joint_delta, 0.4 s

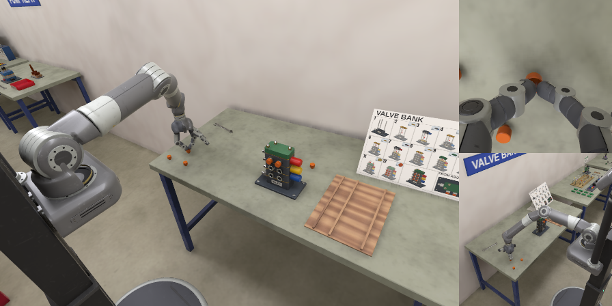R joints -6 79 40 66 144 -61 -86, 662 306 42, 0 0 -100, 91 -42 0, 0, tips 0 -11 176, 30 106 171, 0 11 179, -30 106 171. Torso joints 939. Base. Camera -18 -775 860, 55 60 -59, 67 -73 -12

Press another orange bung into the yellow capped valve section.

R531439495580485515526500t500528483i500493504m500458471r500492505 B500500500
